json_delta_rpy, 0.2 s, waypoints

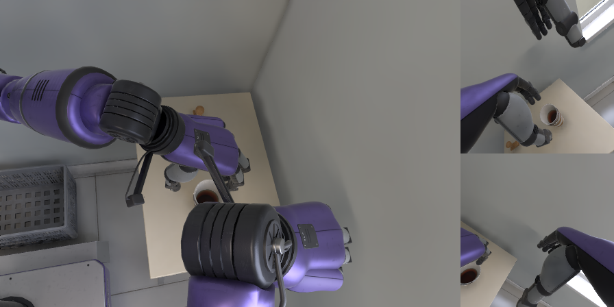R 764 18 1127, 0 0 -100, 100 0 0, 168, tips 26 -19 216, 37 182 218, 7 183 219, -22 184 213, -49 181 180. L 671 211 982, 0 0 -100, -100 5 0, 103, tips 27 -17 218, 42 -146 220, 11 -147 220, -17 -71 116, -37 -69 104. Camera 529 -57 1776, 26 38 -89, 96 -20 19

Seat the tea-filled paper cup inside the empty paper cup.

{"done": true}
